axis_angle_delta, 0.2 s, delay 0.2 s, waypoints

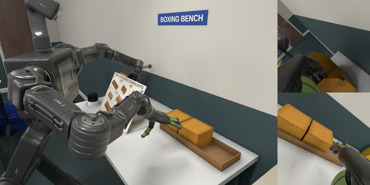R 502 -89 143, 7 5 -100, 95 31 8, 96, tips 15 -37 106, 21 130 107, 4 130 108, -12 131 104, -30 123 86. L 405 674 135, -5 13 -99, 31 -94 -14, 30, tips 15 -24 124, 21 -69 125, 4 -70 125, -12 -70 122, -28 -72 109. Base. Camera 393 -802 613, 2 93 -36, 100 -4 -3

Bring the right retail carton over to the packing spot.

right position: 0.0 0.0 0.0; rotation: 0.52 -0.82 -0.23 0.4; thumb: 0.0 0.0 -0.1; index: 0.0 0.1 0.0; middle: 0.0 -0.1 0.0; ring: 0.0 0.0 0.0; little: -0.1 0.1 -0.2
left position: 0.0 0.1 -5.1; rotation: -0.86 0.47 -0.23 0.5; gripper: 3.0; thumb: 0.0 0.0 0.0; index: 0.0 -0.1 0.0; middle: 0.0 0.1 0.0; ring: 0.0 0.0 0.0; little: 0.0 -0.1 0.0
base: 0.0 0.0 0.0
